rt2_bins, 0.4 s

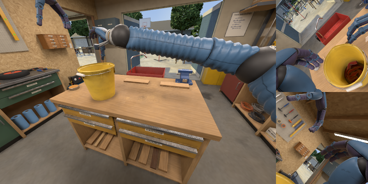R 633 455 1286, 36 73 -58, 26 52 81, 116, tips 15 -27 138, 23 111 142, 6 110 142, -11 111 138. L 555 614 1398, 0 0 -100, -100 0 0, 116, tips 15 27 139, 23 -111 142, 6 -111 142, -11 -112 137. Camera 143 37 1316, 82 30 -49, 32 -95 -4

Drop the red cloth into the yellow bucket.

1 128 128 128 128 128 128 0 128 128 128 128 128 128 128 128 128 128 128 128 128 128 128 128 128 128 0 128 128 128 128 128 128 128 128 128 128 128 128
